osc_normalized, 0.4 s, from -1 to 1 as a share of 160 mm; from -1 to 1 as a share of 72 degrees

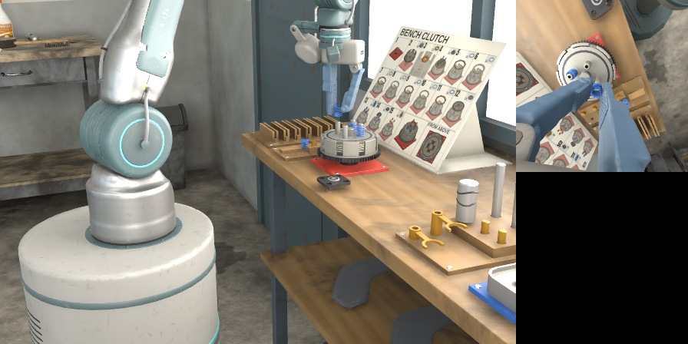R 527 75 121, 1 2 -100, -55 83 1, 16. Base. Camera -291 -1059 437, 46 83 -31, 87 -49 -3

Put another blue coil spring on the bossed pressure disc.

[-0.004, 0.002, -0.006, 0.000, 0.000, 0.000, 1.00, 0.000, 0.000, 0.000]
